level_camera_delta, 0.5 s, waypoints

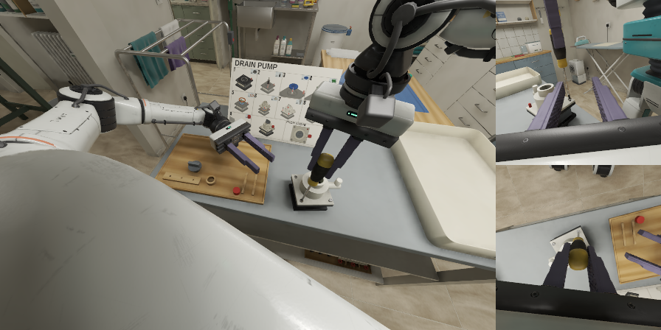R 162 292 218, 0 100 0, -83 0 55, 29. L 43 363 288, 68 5 -73, -74 0 -68, 50. Base. Head 32 52. Camera 526, 0 79 61, 100 0 0

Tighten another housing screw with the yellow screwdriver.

R500503500500613499490 L500500500
